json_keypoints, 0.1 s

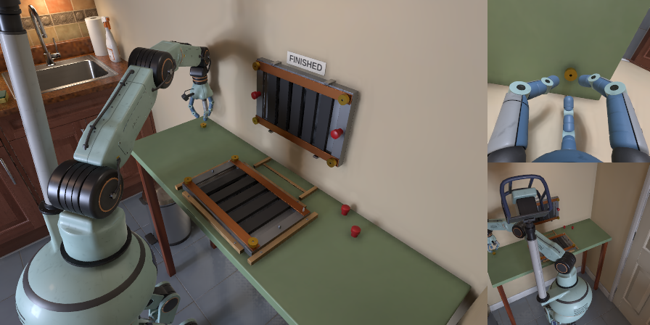R 518 396 60, 0 1 -100, 29 96 0, 36, tips 0 -26 146, 23 13 147, -23 13 146. Base. Camera -75 -644 677, 49 64 -59, 78 -62 -2
{"arm": {"points": [518.6, 395.8, 179.9, 510.1, 369.6, 59.7, 526.5, 423.2, 60.0], "thumb": [0.0, -25.5, 146.4], "index": [22.7, 12.8, 146.7], "middle": [-23.0, 13.0, 146.4]}, "base": [0.0, 0.0, 0.000]}

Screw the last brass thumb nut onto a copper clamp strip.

{"arm": {"points": [514.9, 398.0, 162.4, 506.4, 371.5, 42.4, 523.8, 424.6, 42.4], "thumb": [0.0, -25.8, 146.5], "index": [22.7, 12.7, 146.8], "middle": [-23.2, 12.9, 146.8]}, "base": [0.0, -0.1, 0.000]}
